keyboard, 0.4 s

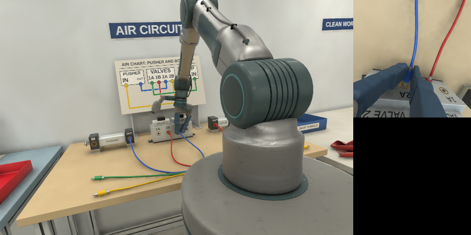R -18 316 965, -16 99 -4, -95 -16 -26, 12. Base. Camera 1230, -2 24 97, 100 8 0

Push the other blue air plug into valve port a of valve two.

> a4 r1 w12 x12
